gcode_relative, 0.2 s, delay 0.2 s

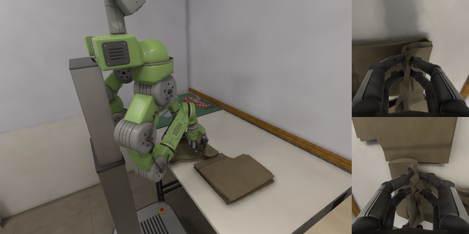R 347 -95 90, 34 0 -94, -94 0 -34, 2, tips 18 3 145, 18 21 145, -18 19 145, -18 0 145. L 354 94 86, 35 0 -94, 94 -1 35, 1, tips 18 0 146, 18 -17 145, -18 -15 145, -18 2 145. Base. Camera -130 -769 684, 40 80 -44, 88 -47 -6

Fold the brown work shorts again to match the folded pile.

T1 G91 G1 X-15.1 Y-0.2 Z-12.5 A0.0 B0.0 C0.0 S0.0
T2 G91 G1 X-13.6 Y-0.1 Z-11.7 A0.0 B0.0 C0.0 S0.0
